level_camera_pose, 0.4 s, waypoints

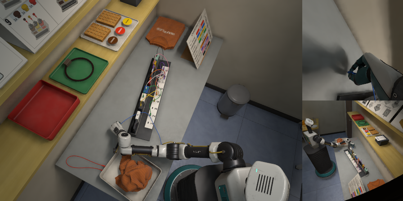R -202 1324 443, 16 89 42, -84 -11 54, 0, tips 14 38 124, 16 55 125, 6 44 66, -9 40 58, -21 40 53. Base. Camera 1352, 2 89 45, 100 -2 0
R450831361516589542416489554000t500500500i500500500m500500500r500500500l500500500 B500500500

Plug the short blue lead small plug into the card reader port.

R449823361516589542416490554000t501510497i502490497m500500497r499501498l500501499
